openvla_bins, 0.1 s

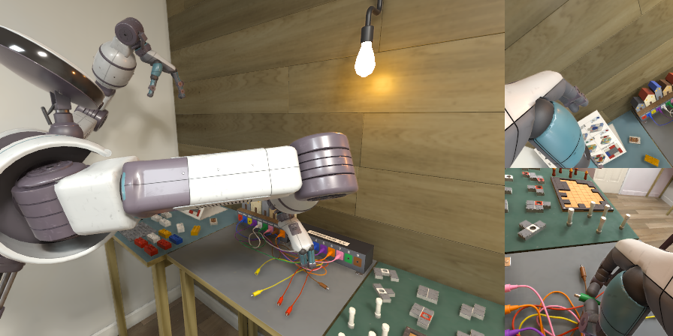R 190 333 887, 25 90 37, 18 33 -93, 0, tips 24 44 133, 27 68 135, 9 56 78. L -359 -313 1067, 2 98 22, -69 17 -71, 119, tips 21 14 152, 30 -130 154, 6 -130 154. Base. Camera 570, -2 -98 -22

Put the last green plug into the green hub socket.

148 130 127 128 99 123 0 128 128 128 128 128 128 128 128 128 128 128 128 128 128 128 255 128 128 128 128 128 128 128 128 128 128 128 128
